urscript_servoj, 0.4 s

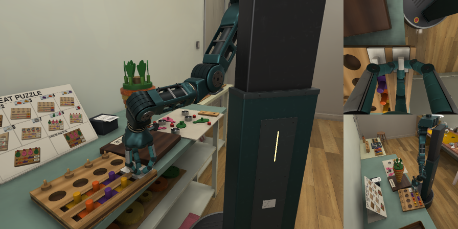R joints -121 31 56 -39 -97 -77, -96 420 805, 0 0 -100, -96 -29 0, 9, tips 0 -13 151, 13 7 152, -9 5 152. Torso joints 720. Base. Camera -718 388 1185, 95 -12 -30, -14 -99 -3
servoj([-2.1162, 0.5462, 0.9831, -0.6751, -1.6974, -1.3492])
rq_move(240)
set_thumb([0.000, -0.013, 0.151])
set_index([0.013, 0.007, 0.152])
set_middle([-0.009, 0.005, 0.152])
set_torso([0.720])
set_base([0.000, 0.000, 0.0000])

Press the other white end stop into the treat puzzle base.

servoj([-2.1125, 0.5835, 0.8300, -0.6664, -1.6078, -1.2844])
rq_move(226)
set_thumb([0.000, 0.010, 0.137])
set_index([-0.017, -0.010, 0.129])
set_middle([0.018, -0.011, 0.128])
set_torso([0.719])
set_base([0.000, 0.000, 0.0004])
